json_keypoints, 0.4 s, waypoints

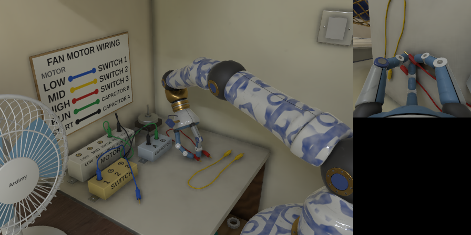R 502 -227 18, -52 25 -82, 74 -36 -57, 16, tips 0 -17 146, 13 7 145, -14 7 145. Base. Camera 74 531 586, 49 -75 -45, -83 -55 0
{"arm": {"points": [563.9, -257.3, 116.5, 489.0, -220.7, 28.4, 515.3, -233.5, 7.9], "thumb": [0.0, -17.4, 146.3], "index": [12.9, 6.7, 144.9], "middle": [-13.7, 7.4, 145.4]}, "base": [0.0, 0.0, 0.000]}

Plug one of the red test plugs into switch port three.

{"arm": {"points": [563.4, -258.0, 112.1, 485.1, -219.8, 26.6, 518.2, -235.9, 0.9], "thumb": [0.0, -18.7, 146.7], "index": [18.2, 12.5, 148.4], "middle": [-17.7, 11.5, 148.4]}, "base": [-0.1, -0.1, 0.000]}
